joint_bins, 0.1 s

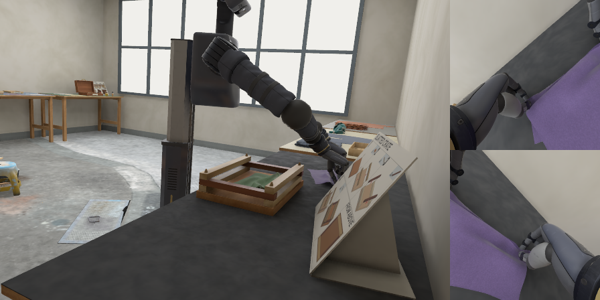R joints 57 23 -94 90 12 -71 93, 565 -57 818, 13 -3 -99, 99 -9 14, 0, tips 15 38 123, 20 53 124, 7 45 63, -10 43 56, -22 41 51. L joints 56 39 -86 85 26 -36 55, 614 156 819, 14 -4 -99, -94 32 -14, 0, tips 16 -41 123, 16 -55 125, 7 -45 63, -11 -43 56, -22 -42 51. Torso joints 760. Base. Camera 198 -1388 1160, -8 98 -19, 99 9 8

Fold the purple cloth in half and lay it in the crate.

128 128 128 128 128 128 128 0 128 128 128 128 128 128 128 128 128 128 128 128 128 128 128 129 128 128 128 129 128 128 16 128 139 130 127 117 130 128 129 130 127 127 130 128 128 132 128 128 128 128
